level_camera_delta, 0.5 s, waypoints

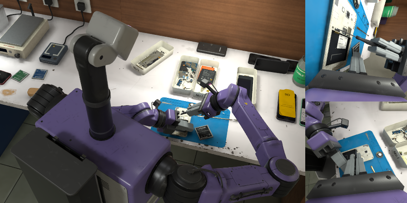R 146 1089 912, -65 71 27, 39 0 92, 7. L 142 1132 867, 88 47 7, 47 -88 -5, 0. Base. Camera 1165, 0 75 66, 100 0 0

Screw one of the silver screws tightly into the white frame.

R499505500501501499493 L500500500500500501500 B500500500
